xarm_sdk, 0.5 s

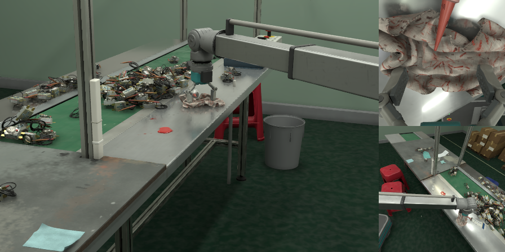R 222 -1027 763, 0 0 -100, -100 0 0, 70. Camera 979 442 1217, -42 -86 -31, -90 44 1
arm.set_servo_cartesian([222.2, -1027.3, 762.9, 179.7, 0.1, -90.0])
arm.set_gripper_position(848)

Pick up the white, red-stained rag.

arm.set_gripper_position(615)
